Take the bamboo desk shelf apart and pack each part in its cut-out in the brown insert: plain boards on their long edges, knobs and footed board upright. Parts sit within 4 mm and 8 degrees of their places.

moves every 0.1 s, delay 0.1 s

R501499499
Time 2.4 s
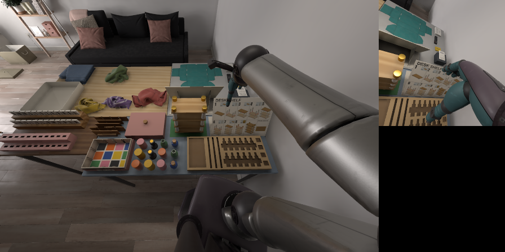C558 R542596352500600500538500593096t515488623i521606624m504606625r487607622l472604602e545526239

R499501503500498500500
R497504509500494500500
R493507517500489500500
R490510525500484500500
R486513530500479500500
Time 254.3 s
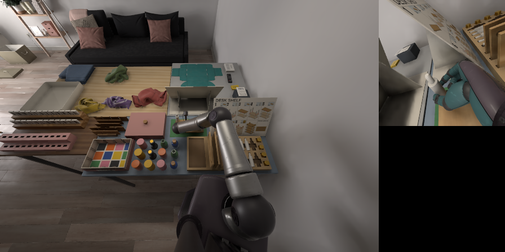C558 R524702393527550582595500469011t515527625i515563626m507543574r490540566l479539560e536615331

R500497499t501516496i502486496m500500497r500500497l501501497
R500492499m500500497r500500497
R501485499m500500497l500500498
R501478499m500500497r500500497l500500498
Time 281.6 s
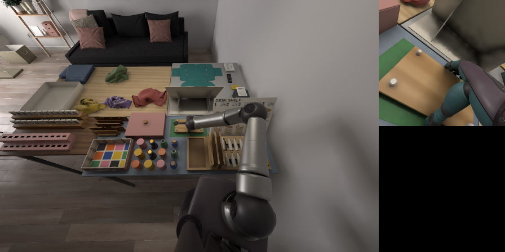C558 R500713383499600501498499600096t516482620i521613621m504612623r487611620l472603603e568605330

hold
hold
Rt497520504
hold
Rt498515503i500489504
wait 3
R501494498
R501486497501498499500e504492498
R502473492501494499500e511480494
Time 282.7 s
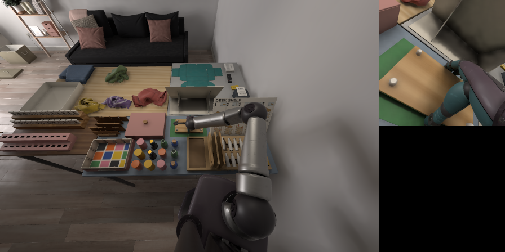C558 R500712383499600501498499600096t517482620i521614620m504612623r488612620l472605602e568605330

R503461486501489500500e517469490
R505454478500484500500e524458484
R507451472500479500500e525455480
R507453468500476500500
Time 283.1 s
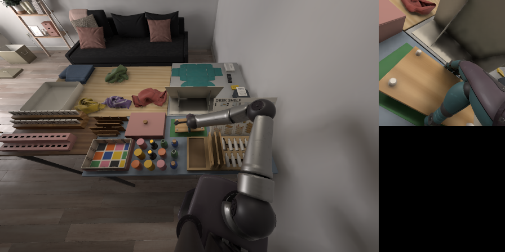C558 R501703380500600502488498599096t517482620i521614620m504612623r488612620l472605602e573597327

R507455467500475500500
R508459466500474500500
R508462466500474500500
R508466466500474500500e512455469
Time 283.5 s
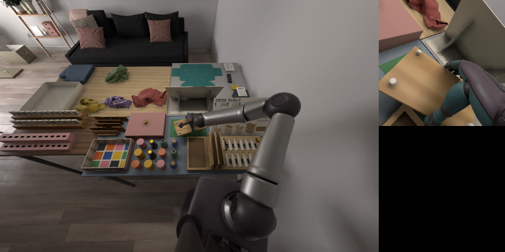C558 R503688370500600502462498593096t517482620i521614620m504612623r488612620l472605602e581582319

R508470466500474500500
R508475467499474500500
R508479466499474500500
R507483467500475501500
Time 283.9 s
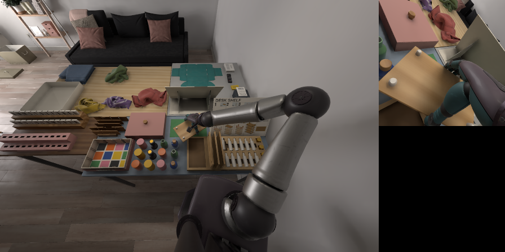C558 R506679360500600502437499578096t517482620i521614620m504612623r488612620l472605602e583567309

R507485467500475501500
R508490468500475501500
R508493467500475500500
R508499466500474500500
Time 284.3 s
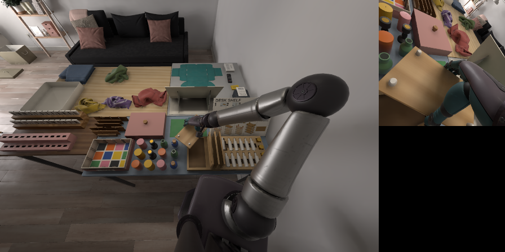C558 R508674350499600501418498557096t517482620i521614620m504612623r488612620l472605602e570552301

R509504465499474500500
R509511466499474500500
R508517467499475500500
R508530467500475500500
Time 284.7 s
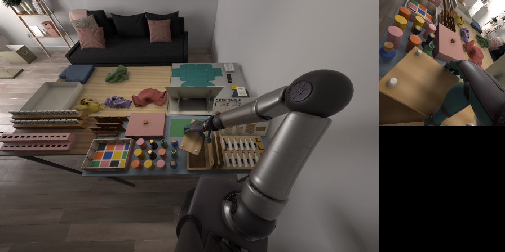C558 R510675340499600501405498531096t517482620i521614620m504612623r488612620l472605602e567549298

R507542468500476500500
R506552474500481500500e516543537
R504556482500486500500e516550538
R503550488500492500500e514546532
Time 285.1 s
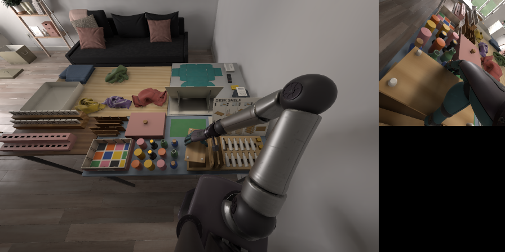C558 R513687330498600500400498506096t517482620i521614620m504612623r488612620l472605602e572557306

R502540493
R501524496
R500512498
hold
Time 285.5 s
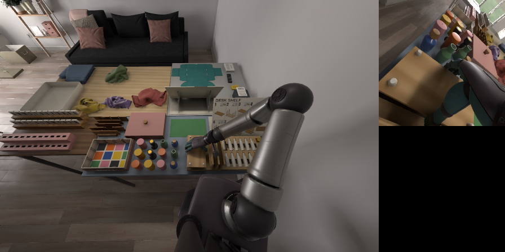C558 R513702327498600500400498499096t517482620i521614620m504612623r488612620l472605602e576571315

hold
hold
hold
R501500499500499500500
R503501500499498501500
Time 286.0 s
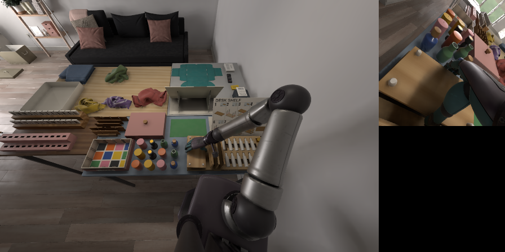C558 R513703327498600500400498499096t517482620i521614620m504612623r488612620l472605602e576572316

R504503501
R505504501499498501500
R503505500
R502506500499499500500
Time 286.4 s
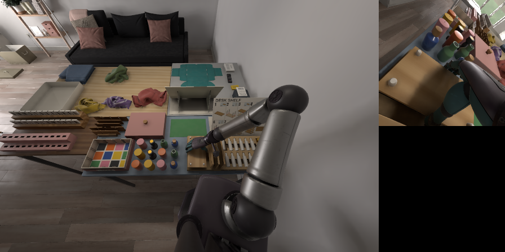C558 R514704328498600499400498496096t517482620i521614620m504612623r488612620l472605602e576573316

R501506499
R501506499
R501506499
hold
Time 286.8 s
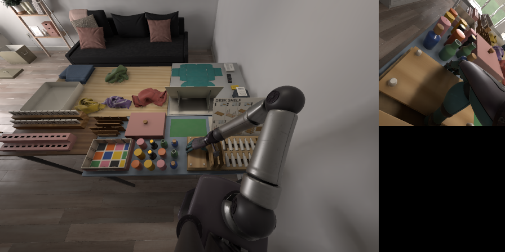C558 R514706328498600498400498496096t517482620i521614620m504612623r488612620l472605602e575575318

R500502499
R500499499
hold
hold
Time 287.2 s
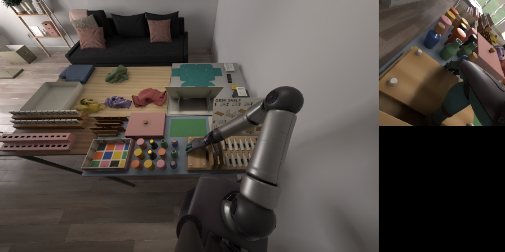C558 R514707328498600498400498496096t517482620i521614620m504612623r488612620l472605602e575576318

R501499499
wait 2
Rt497513503i500491504m501490502r501494502
Rt499505502i500496502m500496501r500497501
Rt500499500i500501500m500501500r500501500
Rt500497498i500502498m500503498r500503498l500503498
Rt499497498i500504497m500505497r500505497l500504497
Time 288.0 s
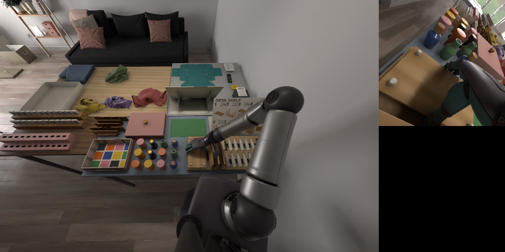C558 R515707328498600498400498496096t517481620i521614620m504612623r488612620l472605602e575575318

Rt499497498i500504497
Ri500503498m500503498r500504497l500504497
Ri500499500m500500499r500502498l500505497
Rt499500500r500500499
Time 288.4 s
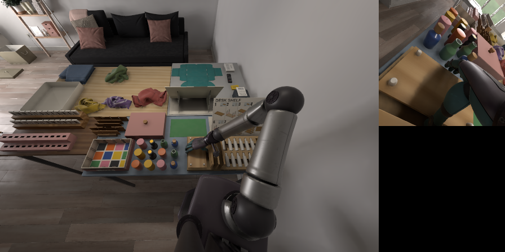C558 R515707328498600498400498496096t517477618i522619617m504617620r487617616l472606601e575576318

R499496499t499501500i500498501l500504497
R498491499t499501500l500504497
R497483498
R496477498i500499500
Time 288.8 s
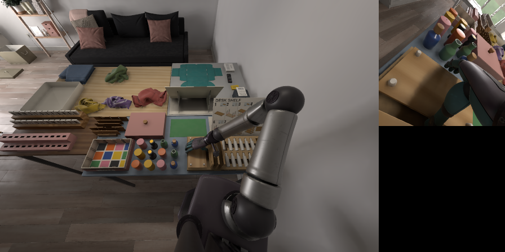C558 R514706328498600498400498496096t516477618i521617618m504617619r487617615l472611597e575575318

R494467498
R491457498
R489448499
R488442498e473449464
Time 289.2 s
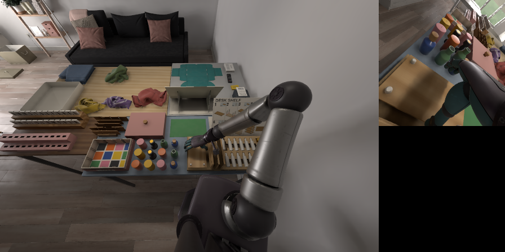C558 R512697328498600498400498496096t516478618i521616618m504617619r487617615l472614596e572566313

R488442498e472451460
R489445498e475457460
R491454498e480467465
R493463498
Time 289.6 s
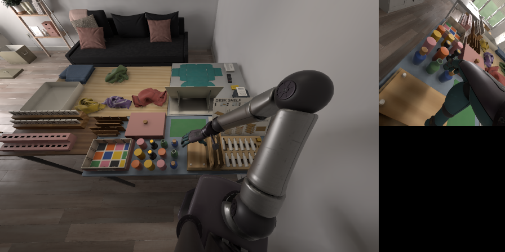C558 R509679328498600498400498496096t516478618i521616618m504617619r487617615l472614596e564551301

R496476498
hold
hold
hold
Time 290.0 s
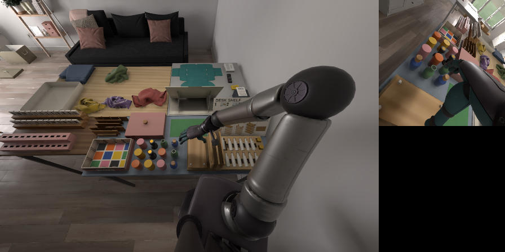C558 R507669328498600498400498496096t516478618i521616618m504617619r487617615l472614596e560544294

hold
Rm500499500
Rt499501501i498498502m500486502r500495502
Rt499505503i496495504m500454495r500467503l500485509
Rt500509505i495491505m501436474r501433483l504450509
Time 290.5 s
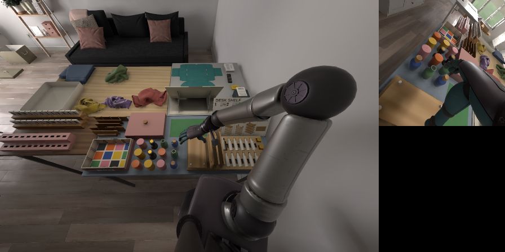C558 R507669328498600498400498496096t515478618i521616618m504613620r487616616l472614596e560544294

Rt501509505i496491504m502445460r502432457l507429484
Rt500506503m502472465r502458450l505443458
Rt500503501m501491481l503474458
Rm501498493l501496478
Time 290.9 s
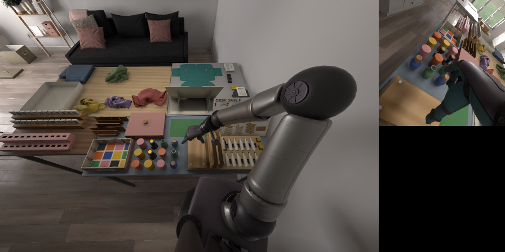C558 R507669328498600498400498496074t515487623i516606623m505546585r489541580l478542585e560544294

Rm500499494r501500496l501500495
Rl501500498
Rl501500498
hold
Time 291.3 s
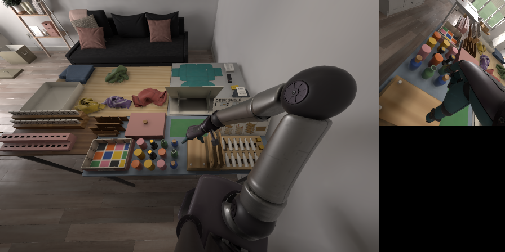C558 R507669328498600498400498496072t515488623i516606624m506544575r490540567l479538563e560544294

Rl500500498
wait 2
R510500500500500502500t500510502i499490502l500501499
R521502501501501505500t500517502i499483502
R537504503501501508500t500516501i500484501
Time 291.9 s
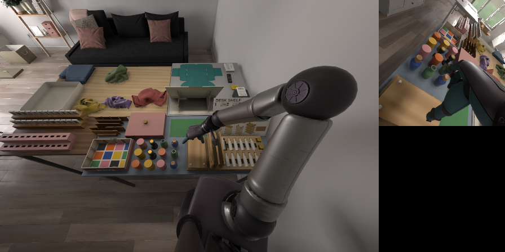C558 R508669328497600498400497496064t515493624i515600625m506543574r490540566l479539560e561544294

R549506504500501511500t500511500i500489500
R559507505500501513500t500510500i500490500
R565508505500502514500t500514500i500488500e547520503
R568509506501502514500i500489500
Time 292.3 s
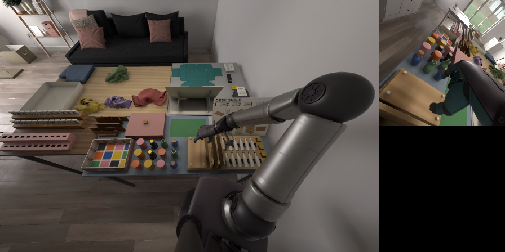C558 R522671330485599498401485497039t515509625i515583626m506543574r490540566l479539559e572548295

R569509505501502514500t500510500i500488500
R570510506501502515500t500508500i500494500
R570512506500502515500t500502500i500494500
R569516507500502515500t500504500
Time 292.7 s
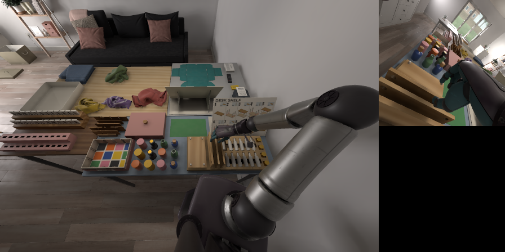C558 R541674332471596500404471499022t515521625i515572626m506543574r490540566l479539559e588555295

R565520508500501515500t500503499i500494499r500500499e544547506
R553523507500501513500t501512497i502487497m500500497r500500498l500500498e537547507
R539524507500501511500t500501500i499500500m500501500r499500500l500500501e529544508
R529524506500501509500i499504501m500500501r500500501l500500501e523541508
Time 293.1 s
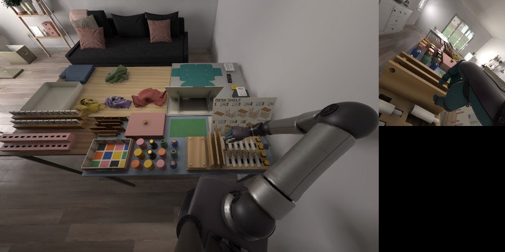C558 R562680336454589500411454501009t516529623i516562624m506543573r490540565l479539558e602569296

R523524506500501508500
R515525506501501506500
R506526506501501504500
R500527506501501503500
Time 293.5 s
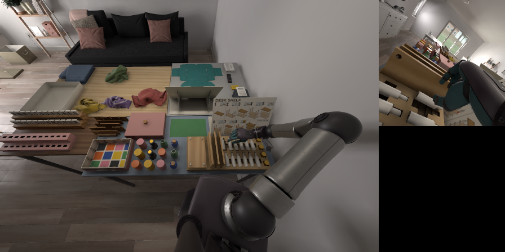C558 R569688338447585501415447501016t515525625i515568626m506543574r490540566l478539560e609582299

R496526506500500503500
R495522505
R493517504
R492514502
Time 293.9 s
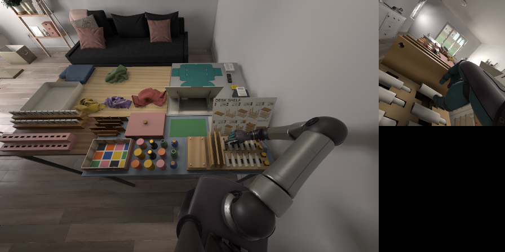C558 R568696340444583501417444502016t515525625i515568626m506543574r490540566l478539560e611591301

R492512502
hold
hold
hold
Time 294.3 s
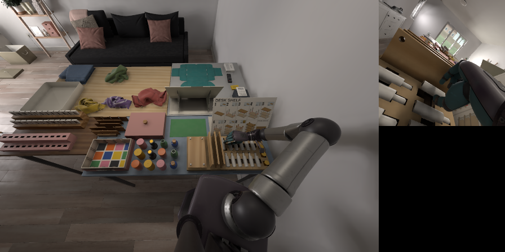C558 R566700341444583501417444502016t515525625i515568626m506543574r490540566l478539560e611595303

R499500499
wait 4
R499500499
hold
hold
R498500500
R497502500
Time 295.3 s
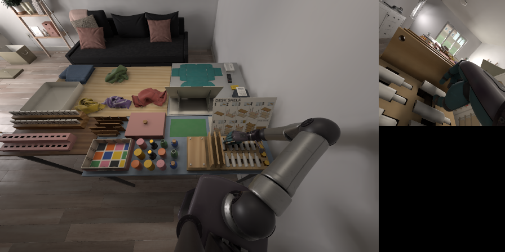C558 R566700341444583501417444502016t515525625i515568626m506543574r490540566l478539560e611595303

R496504500500501500500
R495505500
R495505499
R495506499
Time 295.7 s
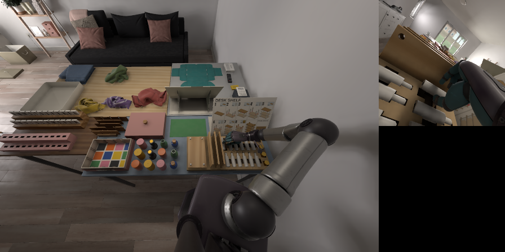C558 R564701341444583501417444502016t515525625i515568626m506543574r490540566l478539560e611596303

R495506499
R495506499
R496506499
R496506499
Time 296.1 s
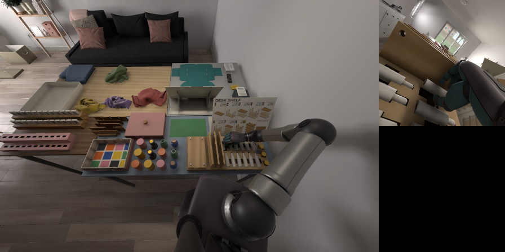C558 R563703341444583501417444502016t515525625i515568626m506543574r490540566l478539560e611598304

R496506500
R495506500
Re497503504
hold
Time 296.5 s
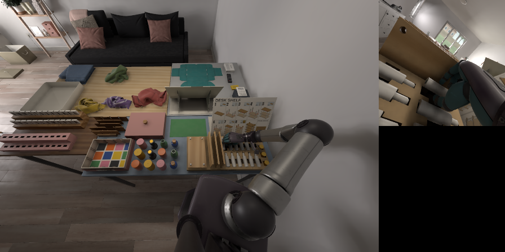C558 R561705341444583501417444502016t515525625i515568626m506543574r490540566l478539560e611600304

R499501499
hold
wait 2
Rt500506500i500494500
hold
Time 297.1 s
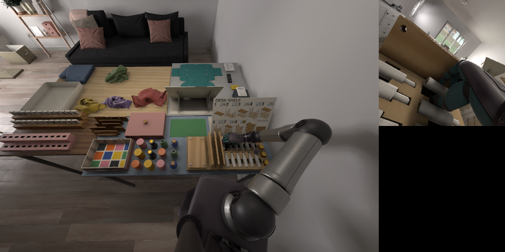C558 R561706341444583501417444502016t515525625i515568626m506543574r490540566l478539560e610600305

Rt500506500i501493500
Rt500502499i501496499
Rt500507498i501491497m500500499r500500498l501500499
Rt501512496i502486495m500500497r500500497l501500497
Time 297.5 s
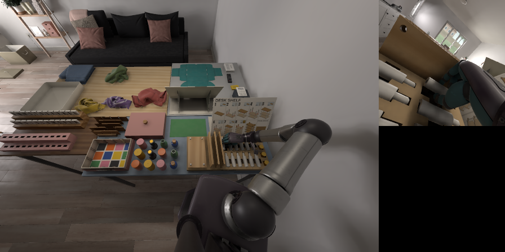C558 R561706341444583501417444502010t515529625i515565626m506543574r490540566l478539560e610600305

R500499499t501516495i502485495
R500498499m500500497r500500497l501500497
R501497499500500499500i502487496m500500497r500500497l501500497
R501496499501500495500m500500497
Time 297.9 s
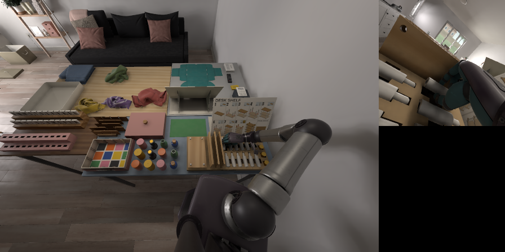C558 R561706341444583501417444502009t515529624i515562625m506544572r491540563l479539557e610600305

R501496499502499491500m500500497r500500497l500500498
R501497499502499487500m500500497r500500497l500500498
R501497499502499484500
R501497499503499482500t502515496m500500497r499501498l500501498
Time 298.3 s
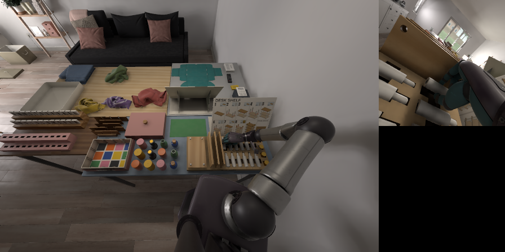C558 R562705341451587502413450501009t515529624i515563625m506544568r491540560l479539554e609595305

R501497499503499481500
R501497499503498481500m500500497r499501498
R502497499503498481500
R501497499503499483500m500501498r500501499l500501499
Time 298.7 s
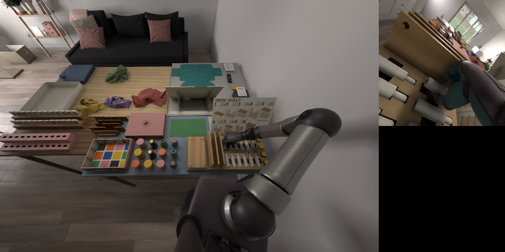C558 R563705341469595504405469499009t515529624i515563625m506544565r490540558l479540552e604585306

R501498499502499486500
hold
Rr500502499
hold
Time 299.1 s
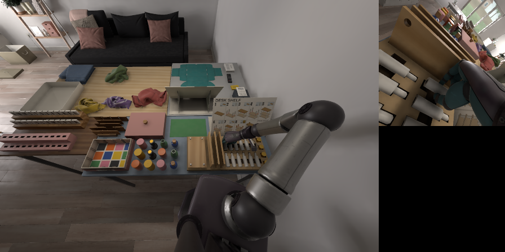C558 R564705341484599507401485497010t515529624i515563625m507545563r490541557l478541551e598578306

R500499498
hold
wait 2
R499500499501500500500e497499502
R499501499e498500502
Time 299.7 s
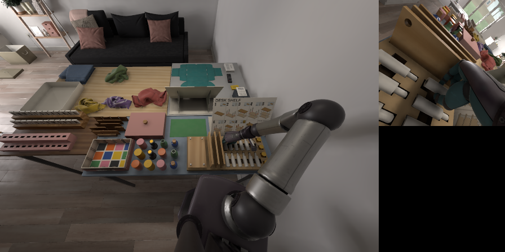C558 R564705341486599507401486497010t515529624i515563625m507545563r490543556l478541551e598577306

R499503499
R500504498
R500504497
R500504497
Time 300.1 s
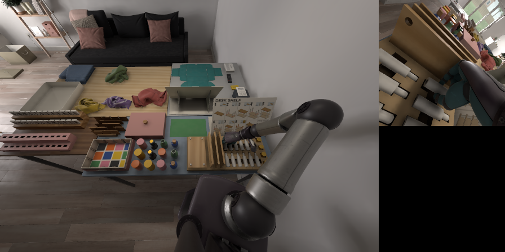C558 R564705341486599507401486497010t515529624i515563625m507545563r490543556l478541551e598578307

R500505498498500499500
R500506500495500499500
R500507501493500499500
R500505501494500500500
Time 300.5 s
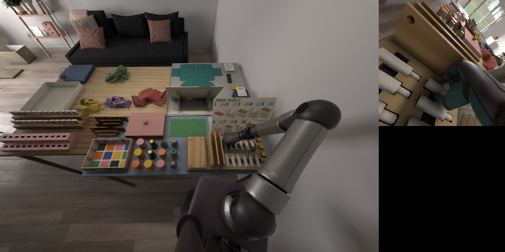C558 R564707340486599506401486497010t515529624i515563625m507545563r490543556l478541551e597579308

R500503500
hold
hold
hold
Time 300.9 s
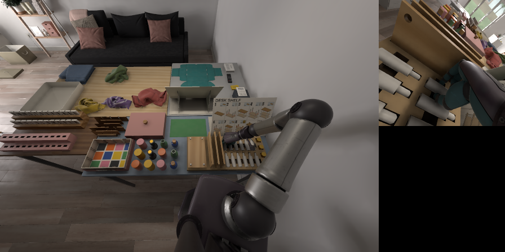C558 R564709341486599500401486498010t516529624i515563625m507545563r490543556l478541551e596581310

Rt501511497i501491497
Rt500503499i500497499
Rt500499500i500501500
Rt500496500i500503500
Ri500503500
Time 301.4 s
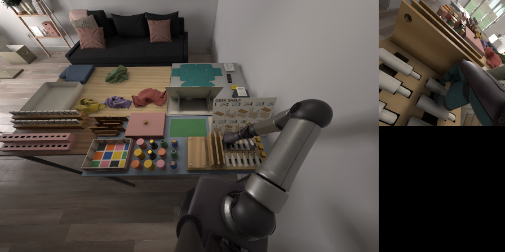C558 R564709341486599500401486498012t515528624i515564625m507545563r490543556l478541551e596581310

hold
Rt500497500i500503500
hold
Ri500504500
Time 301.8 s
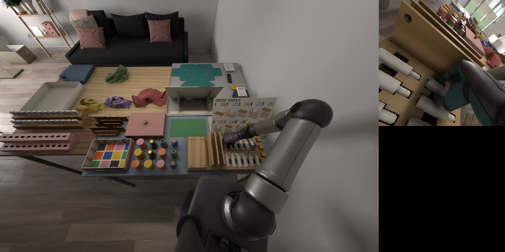C558 R564709341486599500401486498013t516527624i515565625m507545563r490543556l478541551e596581310

Rt500496501
Ri499504501
Ri499504501
Rt500496500
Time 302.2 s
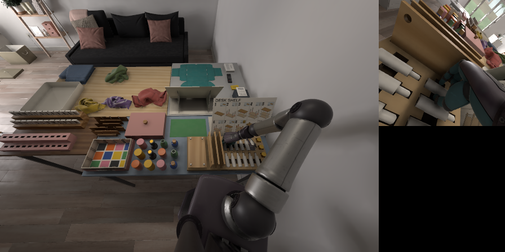C558 R564709341486599500401486498014t516526624i516565625m507545563r490543556l478541551e596581310

Rt500495500i499505501
hold
Ri499506502
hold
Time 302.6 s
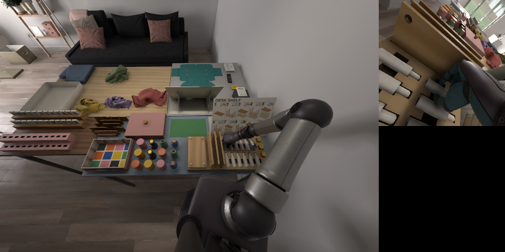C558 R564709341486599500401486498014t516526624i515565625m507545563r490543556l478541551e596581310

Rt500494501i499507502
hold
Ri499508501
Rt500493501
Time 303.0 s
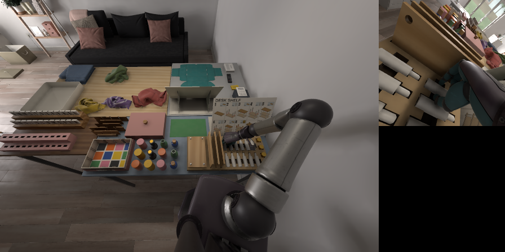C558 R564708341486599500401486498014t516526624i515565626m507545563r490543556l478541551e596581310

Ri499509500
hold
Rt500492501
Ri499509501
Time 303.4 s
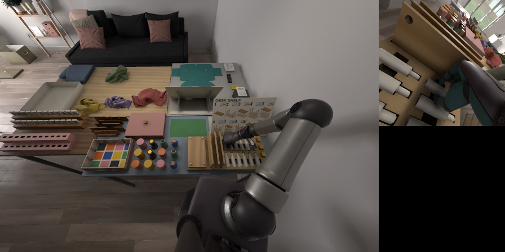C558 R564709341486599500401486498014t516526624i515566625m507545563r490543556l478541551e596581310

Ri499510501
Ri499510502
hold
Rt499491501
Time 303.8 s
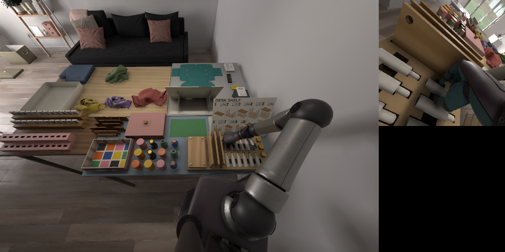C558 R564708341486599500401486498014t516526624i516566625m507545563r490543556l478541551e596581310

Ri498511501
Ri498511501
hold
Rt499490501
